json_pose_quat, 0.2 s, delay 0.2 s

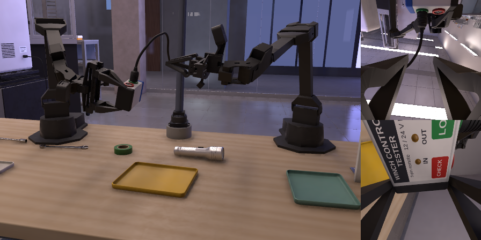R 387 -131 225, 31 92 -26, 18 21 96, 65. L 357 9 322, -17 -98 12, 98 -18 -6, 36. Camera 1285 108 395, -97 -8 -25, -8 100 1
{"right": {"position": [0.387, -0.131, 0.225], "rotation": [0.066, 0.169, 0.775, 0.605], "gripper": 0.065}, "left": {"position": [0.357, 0.009, 0.322], "rotation": [0.462, 0.495, 0.444, -0.587], "gripper": 0.036}}

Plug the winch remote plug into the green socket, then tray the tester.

{"right": {"position": [0.402, -0.123, 0.216], "rotation": [0.078, 0.186, 0.847, 0.493], "gripper": 0.059}, "left": {"position": [0.379, 0.075, 0.363], "rotation": [0.461, 0.493, 0.445, -0.589]}}
